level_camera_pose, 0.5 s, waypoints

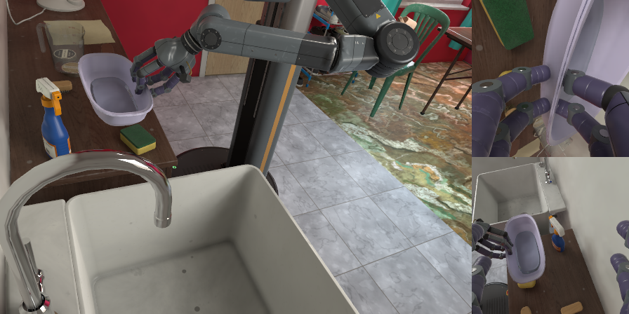R -402 184 976, 21 60 -77, -97 5 -22, 151, tips 22 -87 176, 22 87 176, -22 87 176, -22 -87 176. L -168 523 873, -65 76 -1, -66 -58 -47, 0, tips 22 9 175, 22 -8 175, -22 -8 175, -22 9 175. Camera 699, 12 64 76, 98 -18 0
R400546494521560423403505478151t500500500i500500500m500500500r500500500 L458631468435576499434442453000t500500500i500500500m500500500r500500500

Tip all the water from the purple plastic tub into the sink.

L476629444434575496436441451000t500480489i500530483m500529483r500469482
